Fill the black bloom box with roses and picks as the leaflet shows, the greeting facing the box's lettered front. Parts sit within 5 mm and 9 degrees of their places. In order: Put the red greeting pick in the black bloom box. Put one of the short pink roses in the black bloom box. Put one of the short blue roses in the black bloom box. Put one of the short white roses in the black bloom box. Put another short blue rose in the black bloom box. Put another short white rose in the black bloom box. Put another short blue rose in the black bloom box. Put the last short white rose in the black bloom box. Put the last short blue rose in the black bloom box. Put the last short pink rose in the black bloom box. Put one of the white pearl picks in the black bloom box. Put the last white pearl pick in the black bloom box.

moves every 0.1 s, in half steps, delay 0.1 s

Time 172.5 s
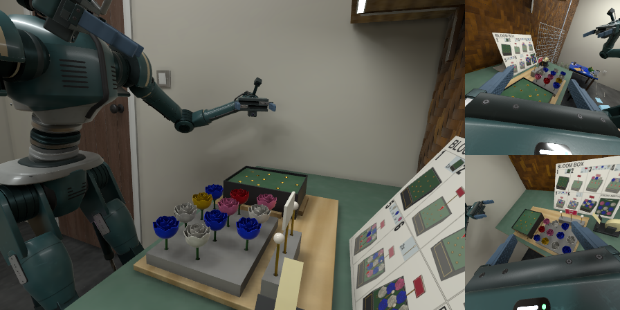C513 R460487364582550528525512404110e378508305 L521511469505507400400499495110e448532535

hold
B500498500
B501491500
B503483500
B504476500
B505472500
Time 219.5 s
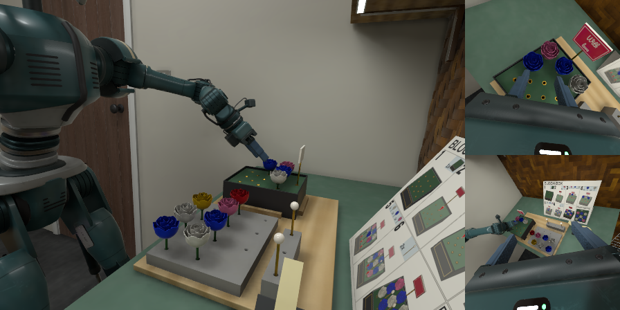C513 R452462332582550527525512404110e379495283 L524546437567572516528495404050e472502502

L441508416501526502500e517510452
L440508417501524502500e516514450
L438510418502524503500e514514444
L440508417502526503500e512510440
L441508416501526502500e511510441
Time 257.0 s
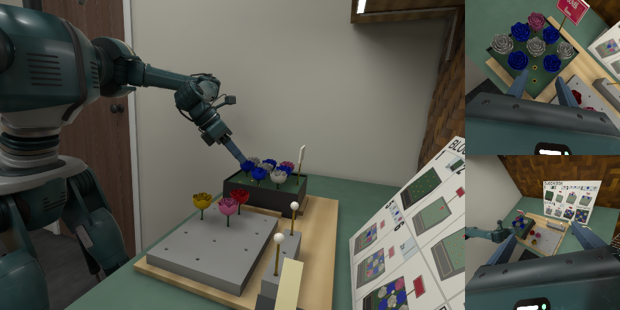C513 R452462332582550527525512404110e379495283 L509545422566574510519496402054e477497491

L480516406503534501500e513502438
L481516405503534501500e510504440
L481516405501532502500
L480516408501532502500
L481514421501528502500
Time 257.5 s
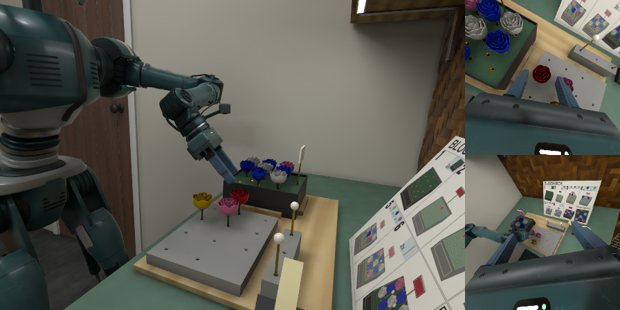C513 R452462332582550527525512404110e379495283 L504550395565575491487499401054e481499474

L487510443500520500500
L493504467500512500500
L498502488
hold
hold
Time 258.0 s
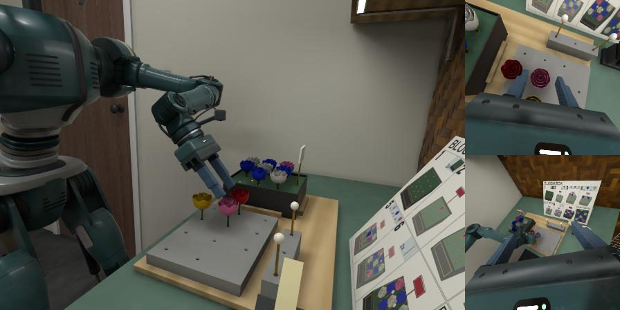C513 R452462332582550527525512404110e379495283 L501552381562576481471500404054e480501465

L503512501
L504524500500502500500
L506530499
L506530499
L505524497
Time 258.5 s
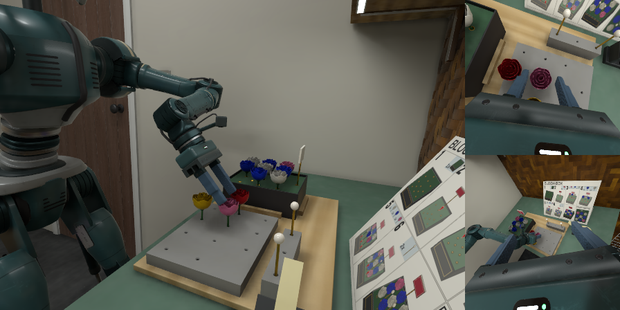C513 R452462332582550527525512404110e379495283 L502556381562576481470500405054e480503465

L504516500e499502498
L503510501e500498500
L502506499
hold
hold
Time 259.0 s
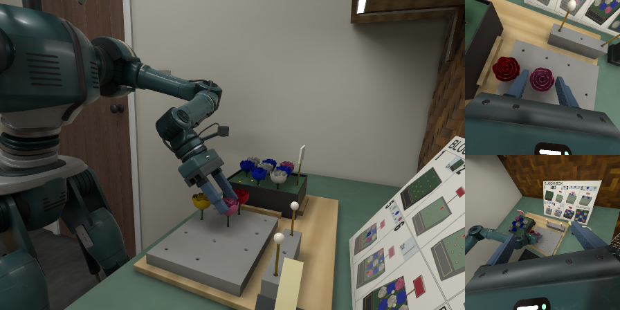C513 R452462332582550527525512404110e379495283 L503561381562576481470500405054e480504464

L500500500500500500485
hold
hold
hold
hold
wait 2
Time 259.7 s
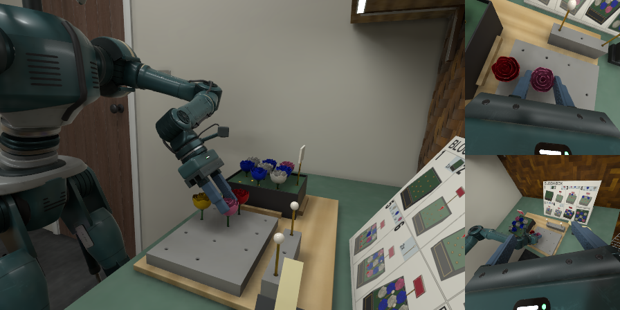C513 R452462332582550527525512404110e379495283 L503561381562576481470500405043e480504464

hold
L500478500500500500495
L501452502
L501426502
L503410505500498500500
L505416520500494500500
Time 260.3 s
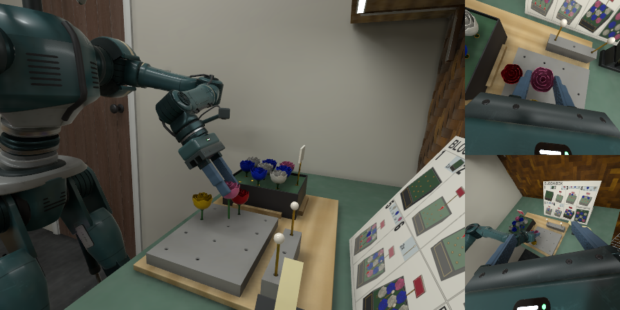C513 R452462332582550527525512404110e379495283 L503548381562576480470500405043e481500466

L508430539500488500500e505460525
L512450555501476502500e503468526
L514468566501468502500e500480525
L513474573501466502500
L514470579501464502500
